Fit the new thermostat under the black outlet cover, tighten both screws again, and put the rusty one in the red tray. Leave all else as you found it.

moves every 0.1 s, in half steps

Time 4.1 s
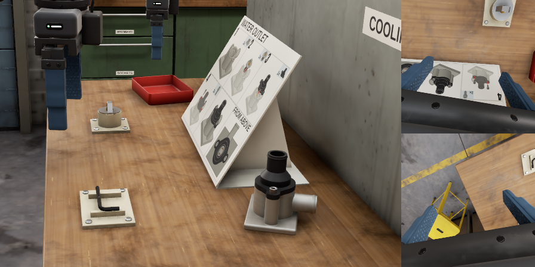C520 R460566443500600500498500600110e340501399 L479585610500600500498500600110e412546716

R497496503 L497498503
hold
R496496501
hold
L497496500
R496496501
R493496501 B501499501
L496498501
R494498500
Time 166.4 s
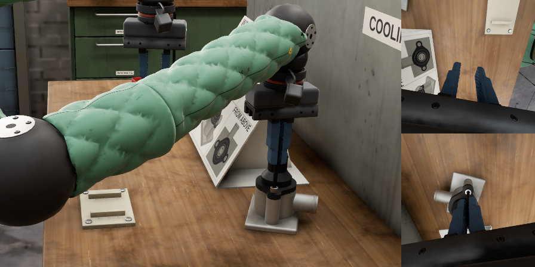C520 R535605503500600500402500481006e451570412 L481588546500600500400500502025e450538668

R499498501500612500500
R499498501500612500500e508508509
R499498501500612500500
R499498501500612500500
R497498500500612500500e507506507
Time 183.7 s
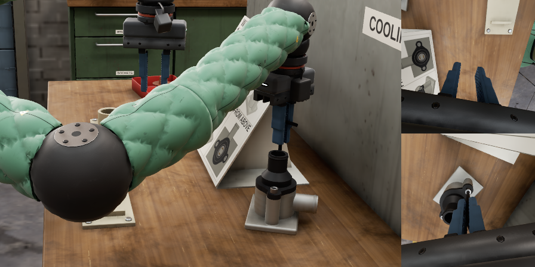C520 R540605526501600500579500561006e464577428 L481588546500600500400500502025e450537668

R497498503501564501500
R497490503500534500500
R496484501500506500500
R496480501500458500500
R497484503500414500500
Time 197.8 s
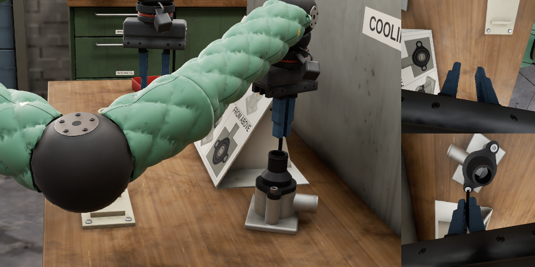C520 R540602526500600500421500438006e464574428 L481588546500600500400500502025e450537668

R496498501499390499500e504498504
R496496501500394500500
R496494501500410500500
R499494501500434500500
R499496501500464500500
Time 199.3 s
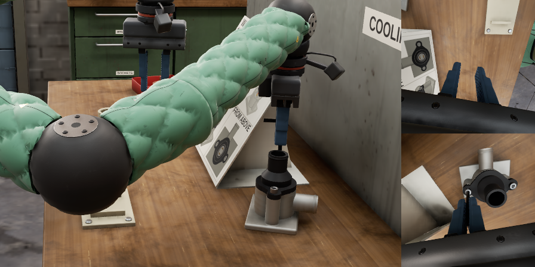C520 R539605526500600500490500400006e464574428 L481588546500600500400500502025e450537668

hold
R499498501500504500500
R497498503500522500500
R497498503501548499500e505506509
R497500503501578499500
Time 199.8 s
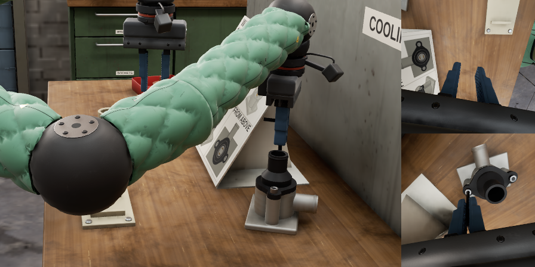C520 R539605526500600500466500406006e464575428 L481588546500600500400500502025e450537668

R497500503501600499500e505508509
R497500503500608500500
R497500503501610501500e507510510
R497500503501612501500
R497498503500614500500
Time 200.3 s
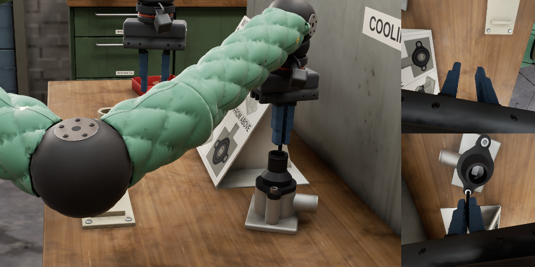C520 R540605526500600500403500476006e464575428 L481589546500600500400500502025e450537668

R497498503500612500500e507508510
R499498501501614499500
R499500501503612500500
R499500501500612500500e505508509
R497500503500612500500
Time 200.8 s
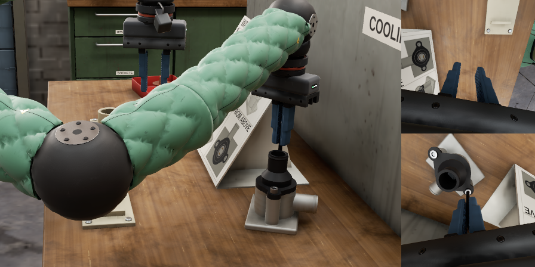C520 R540605526500600499429501571006e464577428 L481588546500600500400500502025e450537668

R497500503501614499500
R499500501501612499500
R497500500501612501500e505508509
R497500500503614500500
R496500501501614499500
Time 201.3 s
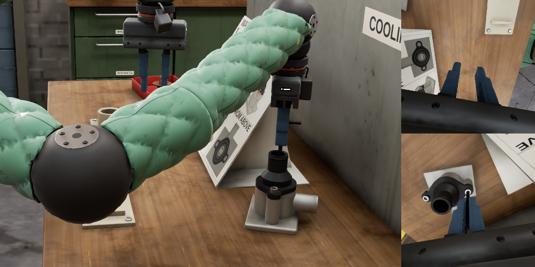C520 R540605526500600500523500597006e464578428 L481588546500600500400500502025e450537668

R496500501500612500500
R497498503500614500500e505508509
R497498503501608501500
R497498503503586500500
R497498503501558499500
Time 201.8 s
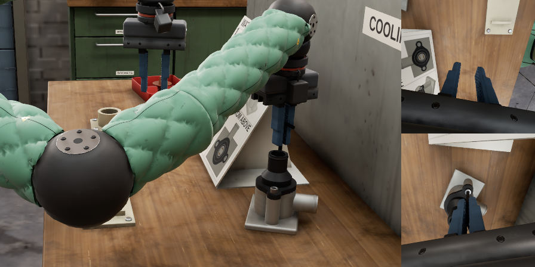C520 R540605526500600500590500543006e464579429 L481588546500600500400500502025e450537668

R496490501500532500500
R497482503500502500500
R497480503500452500500
R497484503501410499500e505490506
R497488500500390500500
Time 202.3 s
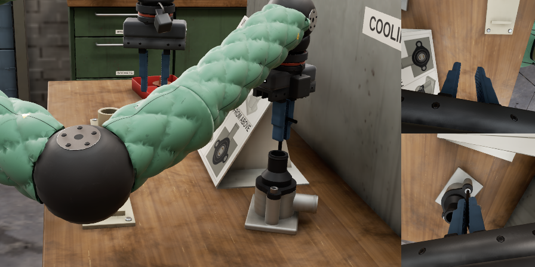C520 R540603526501600500571500571006e464578429 L481588546500600500400500502025e450537668

R497490500500392500500
R499496501500390500500
R499496501500392500500e507500510
R497496503499388501500
R497496503499390499500
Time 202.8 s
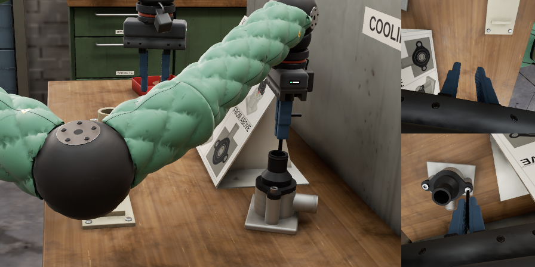C520 R540602526500600500479500598006e464576429 L481588546500600500400500502025e450537668

R497498503499388499500e504498504
R497496500500388500500
R497494500500388500500
R497494503500388500500
R497496503499392499500e507500510
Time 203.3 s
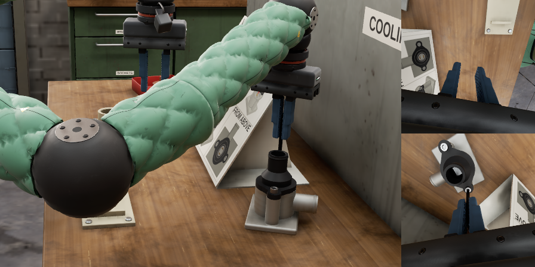C520 R540602526500600500406500534006e464576428 L481588546500600500400500502025e450537668

R497496503499388499500
R496496501500388500500
R496498501500390500500e504498504
R499496501499390499500
R499494501499390499500
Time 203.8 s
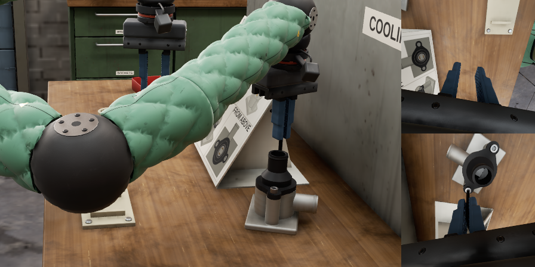C520 R540602526500600500422500438006e464574428 L481588546500600500400500502025e450537668

R497494503500388500500
R496496501500396500500
R496496501500412500500e505502509
R496496501500434500500
R497496503500464500500
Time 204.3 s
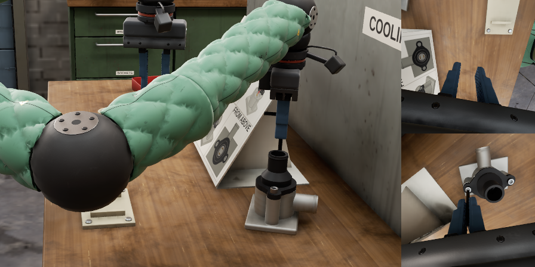C520 R539602526500600500487500401006e464573428 L481588546500600500400500502025e450536668

hold
R499496501
hold
hold
R496502501
R497508500500498500500
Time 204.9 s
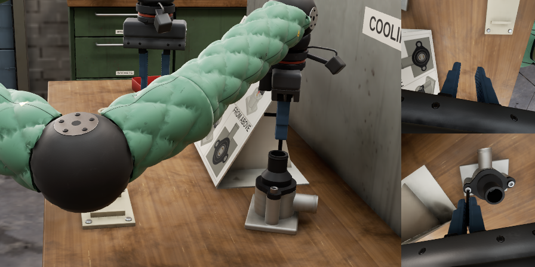C520 R539603526500600500489500401006e464574428 L481588546500600500400500502025e450537668

R499512501
R499512501
hold
hold
R497498503499504499500
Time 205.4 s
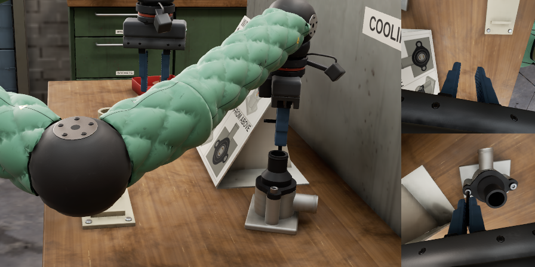C520 R539605526500600500490500400006e464575428 L481588546500600500400500502025e450537668

R497498503499524499500
R497498503500548500500e505500506
R497498503500578500500
R497498503500600500500
R497498503500612500500
